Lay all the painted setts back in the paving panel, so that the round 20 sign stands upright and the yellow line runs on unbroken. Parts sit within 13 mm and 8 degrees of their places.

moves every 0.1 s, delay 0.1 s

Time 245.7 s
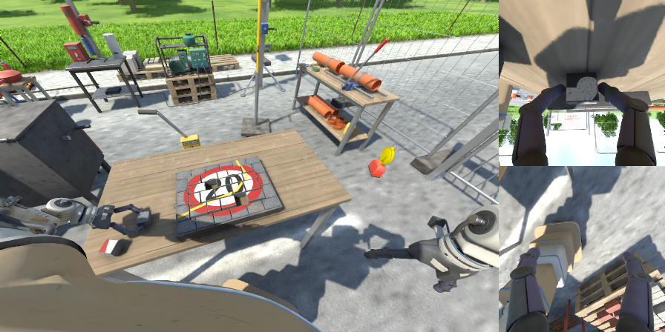C546 R597619278500600500588500453126t500426646i500574647e632526245 L389663330568570521470500595047t500532646i500468647e379573286

Lt500476492i500534487
Lt500469488i500543480
hold
Lt500469488i500543480
Lt500471488i500542481
Lt500471489i500541482
hold
Lt500472490i500540483
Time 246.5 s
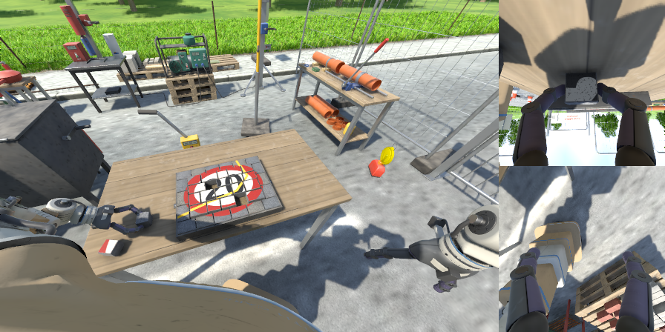C546 R597619277500600500588500453126t500426646i500574647e632526245 L389663330568571521470500595041t500529645i500471646e379573286

Lt500473490
Li500539483
hold
L501495499
L501488499501500501500
L501478500
L501467500
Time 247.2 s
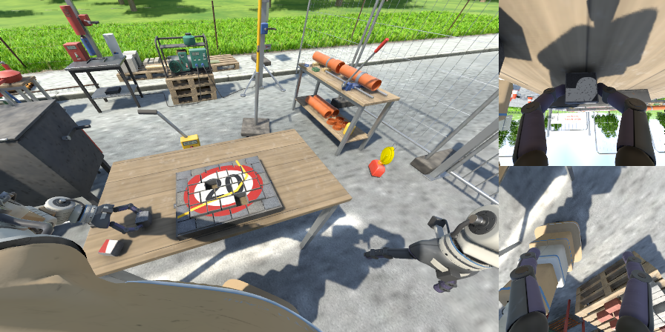C546 R597619277500600500588500453126t500426646i500574647e632526245 L390661330567571521470500595041t500529645i500471646e378570287

L500463501500501501500
L502470501499503503500
L504479501499504504500
L505482500499505505500
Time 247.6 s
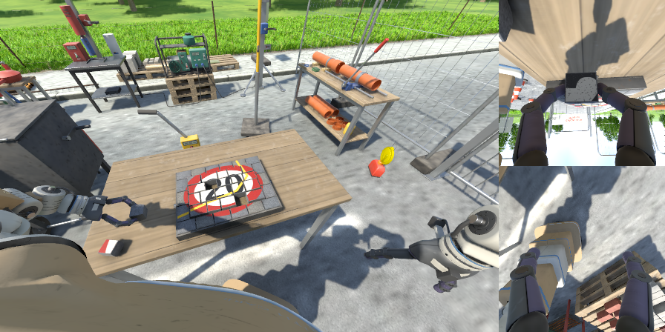C546 R597619277500600500588500453126t500426646i500574647e632526245 L390649331565573519472499596041t500528645i500471646e372551290

L506481501498506505500
L513481505498509507500
L522481511498513512500
L530481516498517517500
